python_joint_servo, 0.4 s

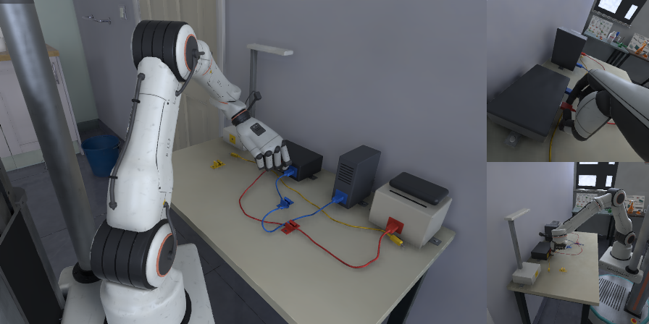R joints -60 25 97 -70 93 121, 486 380 21, 29 6 -96, 39 -92 6, 3, tips 24 49 154, 26 82 156, 9 64 89, -14 61 79, -31 59 72. Torso joints 329. Base. Camera 117 -434 530, 26 84 -48, 96 -29 2
arm.servo_j([-1.040, 0.444, 1.688, -1.223, 1.620, 2.117])
arm.gripper.move(0.003)
arm.move_thumb(0.024, 0.049, 0.154)
arm.move_index(0.026, 0.082, 0.156)
arm.move_middle(0.009, 0.064, 0.089)
arm.move_ring(-0.014, 0.061, 0.079)
arm.move_little(-0.031, 0.059, 0.072)
torso.move(0.329)
base.move(0.000, 0.000, 0.000)

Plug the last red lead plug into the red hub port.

arm.servo_j([-1.031, 0.469, 1.650, -1.224, 1.632, 2.107])
arm.gripper.move(0.000)
arm.move_thumb(0.027, 0.064, 0.147)
arm.move_index(0.029, 0.067, 0.148)
arm.move_ring(-0.015, 0.061, 0.080)
arm.move_little(-0.030, 0.059, 0.072)
